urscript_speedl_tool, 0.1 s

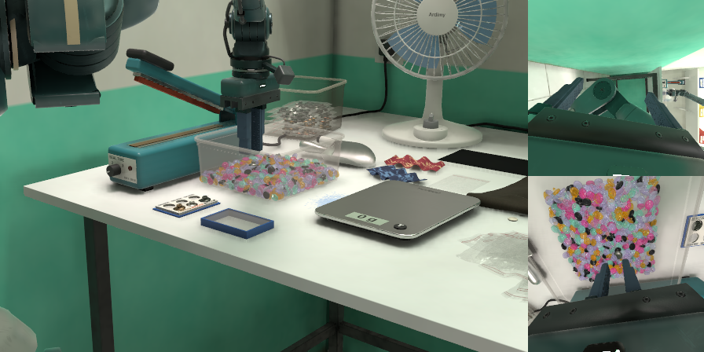R -23 315 1281, 0 100 0, -58 0 -81, 23. L -748 613 655, 27 18 94, 41 -91 6, 110. Base. Camera 1125, 0 28 96, 100 0 0

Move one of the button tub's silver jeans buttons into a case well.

speedl(in_tool([0.000, 0.000, 0.000, 0.00, 0.00, 0.00]), a=5) # right
rq_move(201) # right
speedl(in_tool([0.000, 0.000, 0.000, 0.00, 0.00, 0.00]), a=5) # left
rq_move(0) # left
set_base([0.000, 0.000, 0.00])
